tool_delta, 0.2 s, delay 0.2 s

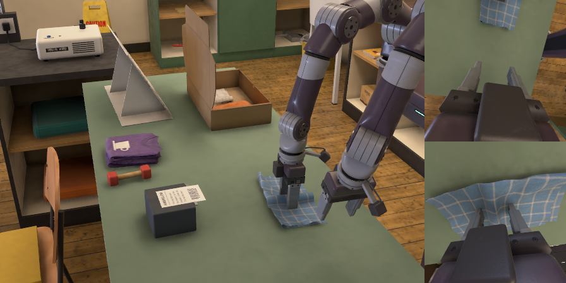R 203 801 1187, -1 100 0, -18 0 98, 56. L 269 672 943, -9 93 36, 97 1 23, 60. Base. Camera 815, 0 47 89, 100 1 0

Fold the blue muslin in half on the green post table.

R499498504499500500507 L500500500 B500500500
